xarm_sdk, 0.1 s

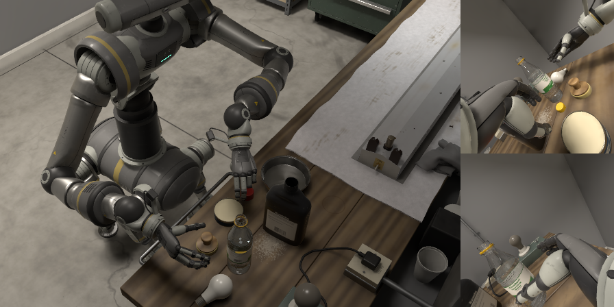R 687 -373 128, 68 70 -22, 72 -70 0, 81, tips 13 -9 104, 18 88 105, 3 89 105, -10 89 102, -24 87 86. L 653 -186 113, 25 -24 -94, -66 66 -35, 42, tips 12 -12 104, 20 -67 105, 5 -67 105, -8 -34 56, -18 -33 50. Camera 1106 -824 1106, -41 54 -73, 79 61 1
right.set_servo_cartesian([686.6, -373.3, 127.9, -179.5, -77.0, 45.4])
right.set_gripper_position(850)
right.move_thumb(12.6, -8.9, 103.7)
right.move_index(17.7, 87.7, 104.6)
right.move_middle(3.3, 88.9, 105.2)
right.move_ring(-10.5, 89.0, 102.2)
right.move_little(-23.5, 86.9, 86.1)
left.set_servo_cartesian([653.3, -186.1, 113.5, -159.8, 0.1, -135.0])
left.set_gripper_position(444)
left.move_thumb(12.4, -12.1, 104.3)
left.move_index(19.7, -66.7, 105.4)
left.move_middle(5.1, -66.9, 105.1)
left.move_ring(-8.3, -33.7, 55.6)
left.move_little(-17.9, -32.9, 50.1)

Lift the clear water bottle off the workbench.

right.set_servo_cartesian([702.5, -358.0, 122.3, -179.4, -77.0, 45.2])
right.move_thumb(12.6, -7.2, 104.6)
right.move_index(17.7, 86.4, 105.4)
right.move_middle(3.3, 87.3, 105.3)
right.move_ring(-10.5, 88.0, 102.2)
right.move_little(-23.7, 86.9, 85.7)
left.set_servo_cartesian([653.5, -185.9, 113.4, -159.8, 0.1, -135.0])
left.move_thumb(12.5, -12.2, 104.3)
left.move_index(19.8, -67.0, 105.4)
left.move_middle(5.1, -66.7, 105.1)
left.move_ring(-8.4, -33.7, 55.3)
left.move_little(-17.3, -32.3, 50.2)
